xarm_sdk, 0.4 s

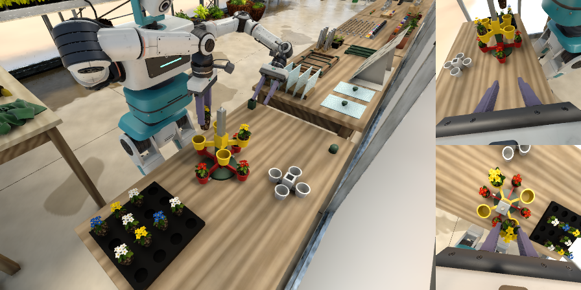R 341 -38 274, 0 -1 -100, 30 -95 1, 42. L 360 334 175, 0 -71 -71, -100 0 0, 54. Base. Camera 787 -501 749, -46 56 -69, 77 64 0
right.set_servo_cartesian([341.0, -37.9, 274.2, 179.6, 0.4, 17.8])
right.set_gripper_position(278)
left.set_servo_cartesian([359.8, 334.3, 175.3, -180.0, -44.9, -89.9])
left.set_gripper_position(359)
base.move(0.0, 0.0, 0.0)

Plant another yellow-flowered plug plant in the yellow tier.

right.set_servo_cartesian([330.1, 48.3, 255.2, 180.0, 0.2, 15.2])
right.set_gripper_position(270)
left.set_servo_cartesian([359.9, 334.5, 175.2, -179.9, -45.0, -89.9])
base.move(-0.2, 0.0, 0.0)
